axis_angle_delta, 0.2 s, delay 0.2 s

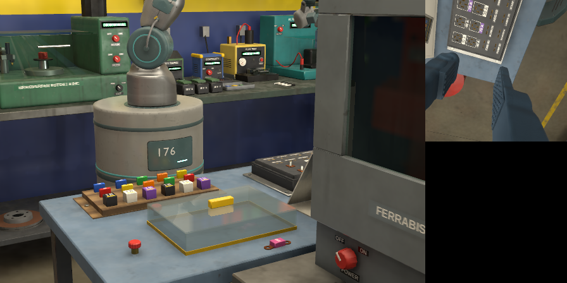R 323 427 320, -1 0 -100, -100 0 1, 46. Base. Camera 1660 -699 499, -85 48 -24, 49 87 0

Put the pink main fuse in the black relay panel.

position: 0.0 0.0 -2.1
base: 0.0 0.0 0.0
